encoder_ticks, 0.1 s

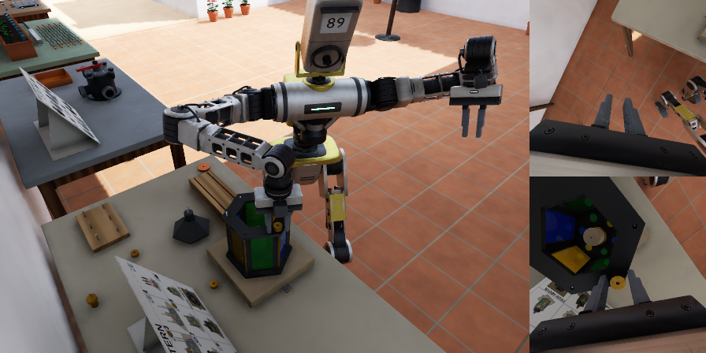R joints 108 45 -103 101 -78 88 -125, 447 -198 218, 0 0 -100, 2 100 0, 34. L joints 136 80 -92 121 -75 106 -3, 347 340 388, 39 0 -92, -65 -71 -27, 20. Torso joints 356. Base. Camera 1064 -307 873, -78 10 -62, 14 99 -1
3273,2564,881,3199,1164,3049,628,34,3601,2961,997,3422,1190,3250,2018,20,356,0,0,2048

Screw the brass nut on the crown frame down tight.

3255,2567,904,3201,1152,3061,382,34,3601,2961,997,3421,1190,3250,2017,20,356,0,0,2048
